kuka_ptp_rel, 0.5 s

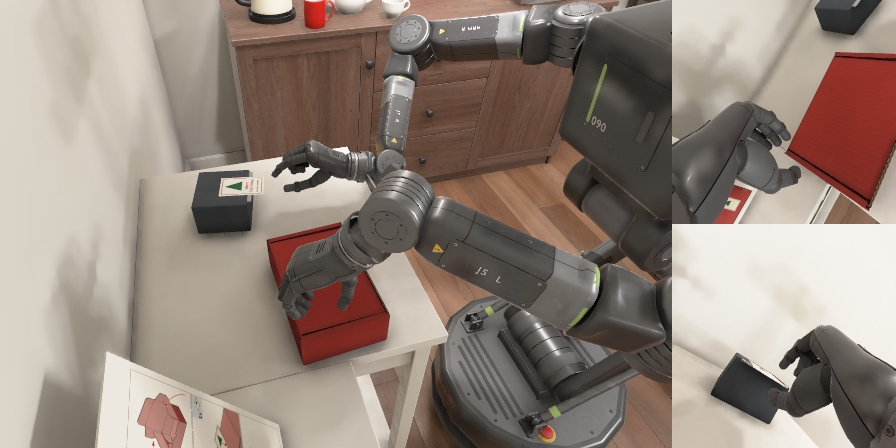R joints 82 43 -117 97 -36 -81 127, 633 -243 866, 87 -14 -46, 46 -7 89, 17, tips 15 24 124, 15 68 126, 6 44 75, -10 40 66, -21 39 60. L joints 85 28 -69 72 70 -70 12, 640 120 918, -7 3 -100, -86 50 7, 36, tips 15 -22 125, 21 -72 125, 4 -73 125, -12 -73 122, -27 -75 109. Torso joints 235. Base. Camera 736 518 1444, -20 -71 -68, -96 27 0

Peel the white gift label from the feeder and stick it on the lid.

R: PTP_REL {A1 -0.12, A2 -0.24, A3 0.01, A4 -0.11, A5 0.03, A6 -0.51, A7 -0.27}
R: GRIP(14.5)
R: SET_thumb({thumb_x 0.3, thumb_y 0.6, thumb_z -0.2})
R: SET_index({index_x 0.2, index_y 0.5, index_z -0.1})
R: SET_middle({middle_x -0.2, middle_y -0.1, middle_z -1.6})
R: SET_ring({ring_x 0.1, ring_y -0.2, ring_z -0.5})
R: SET_little({little_x -0.4, little_y 0.0, little_z 0.4})
L: GRIP(36.3)
